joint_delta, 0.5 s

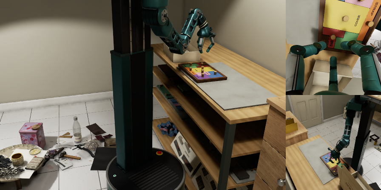R joints -107 44 90 -35 -108 -139, -14 504 137, 0 -1 -100, -68 -73 1, 39, tips 0 -28 152, 24 14 152, -24 14 153. Torso joints 639. Base. Camera 1185 -946 675, -71 56 -42, 62 79 -1

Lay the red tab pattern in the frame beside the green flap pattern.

done
